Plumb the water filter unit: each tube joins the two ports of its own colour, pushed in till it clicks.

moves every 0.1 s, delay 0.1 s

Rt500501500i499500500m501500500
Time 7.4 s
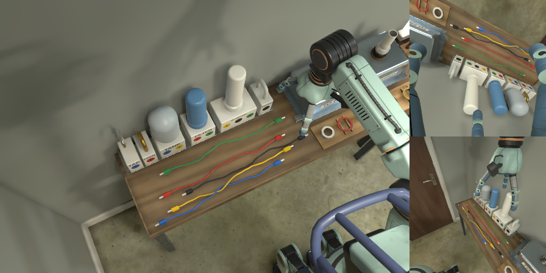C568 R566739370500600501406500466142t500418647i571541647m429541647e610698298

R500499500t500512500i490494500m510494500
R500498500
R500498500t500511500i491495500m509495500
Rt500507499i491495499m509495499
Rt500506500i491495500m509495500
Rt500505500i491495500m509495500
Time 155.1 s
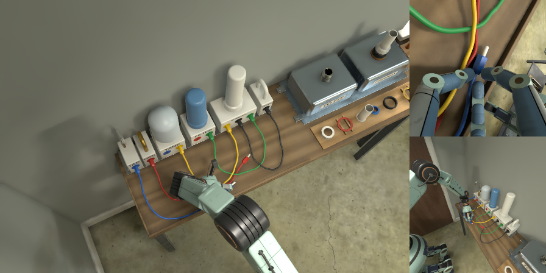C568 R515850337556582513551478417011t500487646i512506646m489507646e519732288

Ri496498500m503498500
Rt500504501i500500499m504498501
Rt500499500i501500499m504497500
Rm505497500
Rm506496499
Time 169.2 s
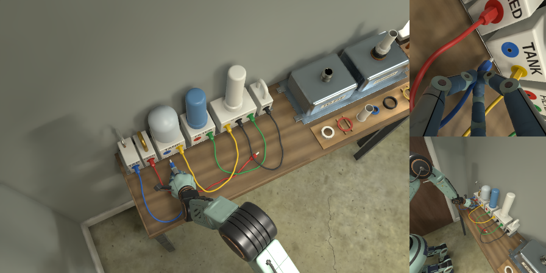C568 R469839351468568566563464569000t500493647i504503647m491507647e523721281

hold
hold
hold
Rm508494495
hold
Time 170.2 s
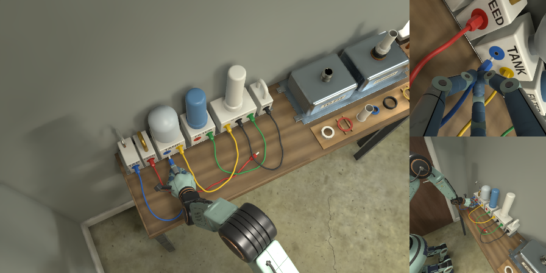C568 R468839353465558573566460564000t500492647i504503647m491507648e520724282

hold
Ri493495496
Rt500507497
hold
R498500501
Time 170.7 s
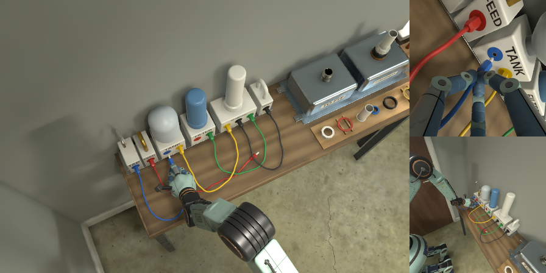C568 R468838353464557574566460563000t500492647i503503647m491507647e520724283

R497500503501500500500
R496500504
R497500505
R497500506
R498500506
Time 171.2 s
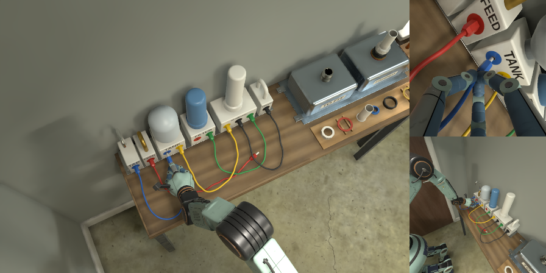C568 R467839356464557574566459563000t500492647i503503647m491507647e520726283

R498500504
hold
Rt500508496i493495495
Rt500509495i492494494m510493494
R500500501501500501500t500511495i489493493m512491493
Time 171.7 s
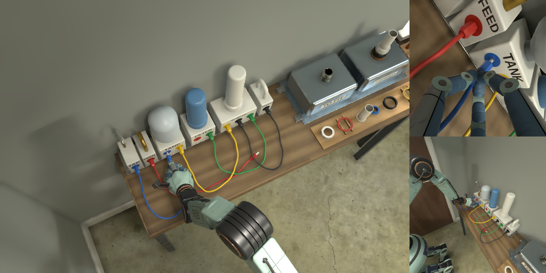C568 R466839357464557574566459563000t500492647i503503647m491507647e520726284

R501501501506500503500t500512494i488492492m513491492
R501503502511500505500i487491491m515490491
R500504502513500506500t500513493i486491490m515490490
R500503503513500506500
R498501506509500504500
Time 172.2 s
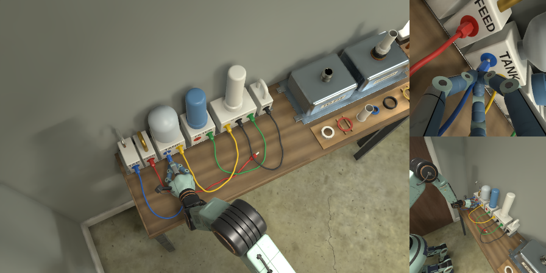C568 R467840357460538583570454555000t500493647i503503647m492506647e516733287

R496500510
R494499513
R494500514
R492500516
R491499518
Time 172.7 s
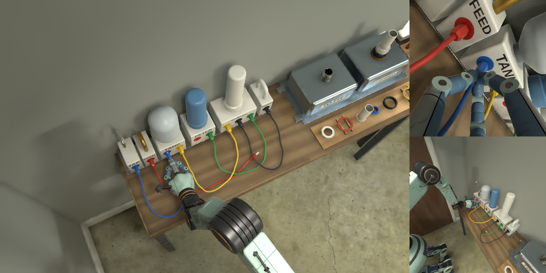C568 R466839360460537584570453554000t500492647i501502645m490504646e515735288

R490500521
R488500523t500512494i492494495m514495494
R488500522t500509496i497497499m511498497
R490501517
R493502512
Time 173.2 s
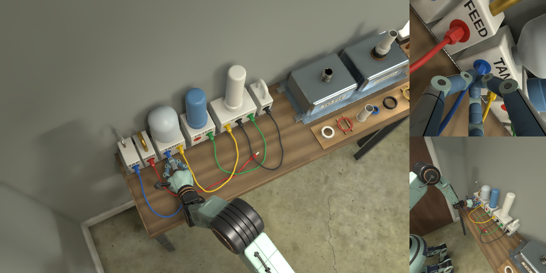C568 R465839362460538584570453554000t500491647i497501643m487502646e515735288

R496502506
R499502500
R501502496
R500503497
R499503499t500509495i497495497m513496494
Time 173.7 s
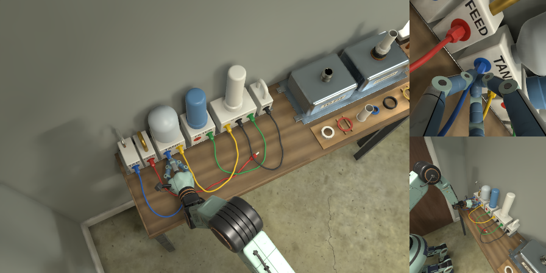C568 R466839360460536584570453554000t500492648i499502644m488504647e515735288

Rt500510495i495495496m514495494
Rt500511494i494494495m515494493
hold
Rt500506496i499497498m510497495
Rt500496498i510503501m501502498
R500501499t500490499i517507502m496505499
Rt500489500i516507503m495505500
Rt500491500i511505502m493504500
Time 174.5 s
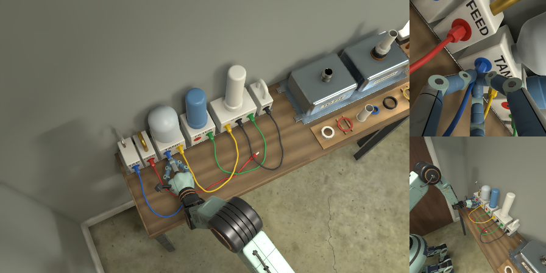C568 R466839360460536584570453554014t500484646i511507646m487508646e515735288

Rt500496500m496502500
Rt500499500
hold
Rm501499500
R500498499
R504489496
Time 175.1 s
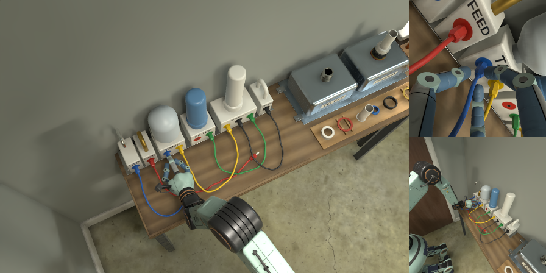C568 R466838360460536584570453554022t500481647i516510647m484509646e515735288

R509480493499502500500
R515480494497508500500
R519486498496515499500
R524490501496518498500
R527492502496518498500t500501500
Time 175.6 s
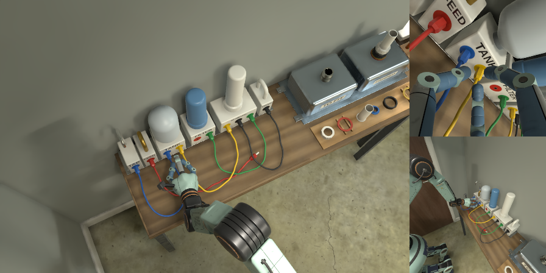C568 R477830358479542588580455540022t500481647i516510647m484509646e519725282

R526494503495518500500t500504499i495497498m504498499
R522497503495518501500t500503500i498499500m502499500
R520498502495518501500t500504498i495497498m504498498
R520499502495518502500t500499501i501500501m499501501
R521499502495519502500t500503499i496497498m504498498
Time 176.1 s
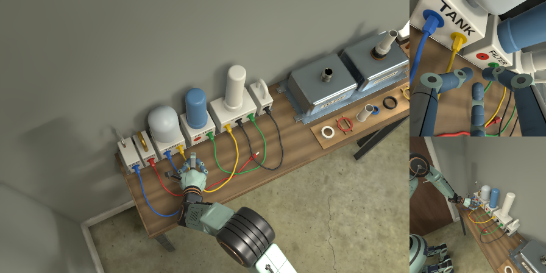C568 R490829360508550586591460515015t500484646i513507646m486508646e520722279

R523499502495518502500t500507498i492495496m509495496
R523499503496518502500t500501499i498499499m501499499
R523500503496518502500t500498501i504502502m497502502
R523500503495518502500t500495502
R524499504495518502500
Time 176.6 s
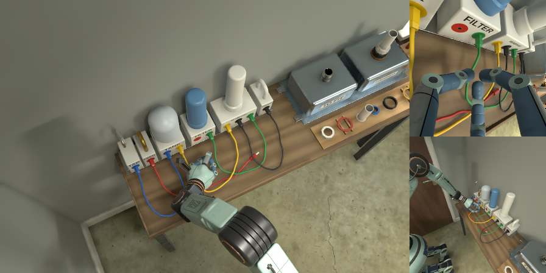C568 R502829361531558576593464490013t500485646i512507646m488507646e521722280

R524499504495518502500
R523500503495518501500
R523500503495518501500
R522501503496518502500
R522502503496518502500
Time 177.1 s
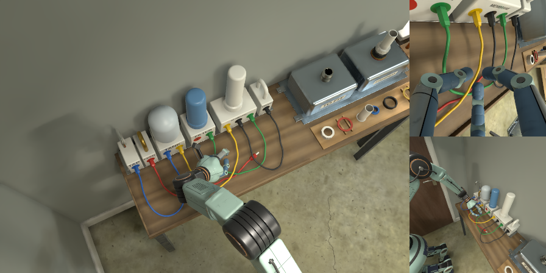C568 R517829362553566553584465459016t500484646i514508646m486508646e524723284

R521503504495518502500
R523506504496517502500
R526513504497515502500
R526523503497513502500
R523530503498511502500
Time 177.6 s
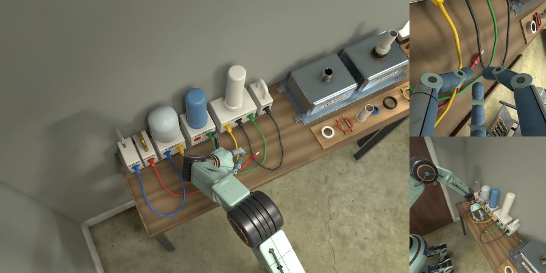C568 R530835363562571533572465440016t500484646i514508646m486508646e527729292

R514521502
R505506501500501501500
R500500499
R499500499500500500500
R500501500500501500500
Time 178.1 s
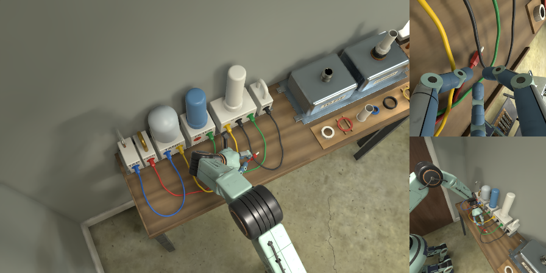C568 R533841363563572529569465437016t500484646i514508646m486508646e527732295

R503503499500507500500
R506505497500512500500
R505509498499509499500
R503513499498505499500
R502515500497503499500
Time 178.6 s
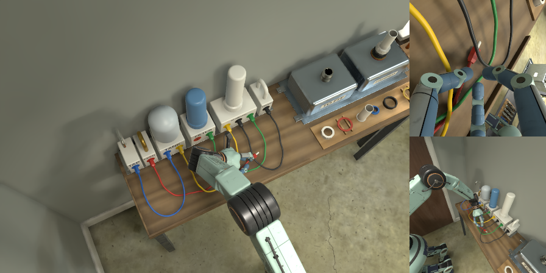C568 R535846362567572519559463428016t500484646i514508646m486508646e526738298

R502515502496500499500
R504510505498497499500
R507505508500494498500
R508503509504491499500
R507503507506490500500
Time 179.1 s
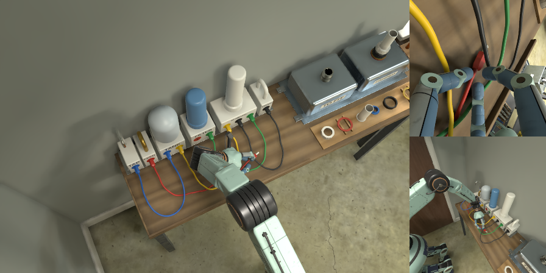C568 R538850366566570526565463434016t500485646i514508646m486508646e526741301

R504502504504493500500
Rt500498501
hold
Ri501501500
Rt500502501i496498500m504498500
R501503501500499500500t500503501
